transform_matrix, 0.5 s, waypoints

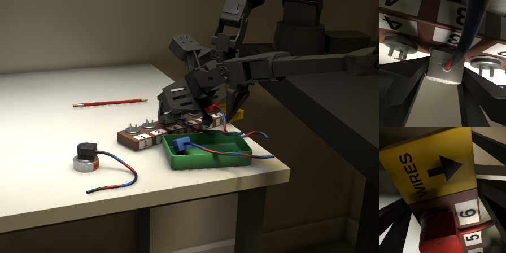R 346 -222 18, 14 8 -99, -48 88 0, 60. L 473 -157 44, 42 -67 -62, 86 51 4, 27. Camera 698 930 451, -23 -90 -36, -97 23 3
right matrix: -0.866 -0.480 0.142 0.346 -0.473 0.877 0.081 -0.222 -0.164 0.003 -0.986 0.018; gripper: 0.060
left matrix: -0.284 0.861 0.422 0.473 0.548 0.507 -0.665 -0.157 -0.787 0.042 -0.616 0.044; gripper: 0.027

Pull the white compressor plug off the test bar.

right matrix: -0.868 -0.477 0.142 0.346 -0.470 0.879 0.081 -0.222 -0.164 0.003 -0.987 0.018; gripper: 0.055
left matrix: -0.331 0.872 0.361 0.474 0.500 0.486 -0.717 -0.160 -0.800 -0.057 -0.597 0.051; gripper: 0.023
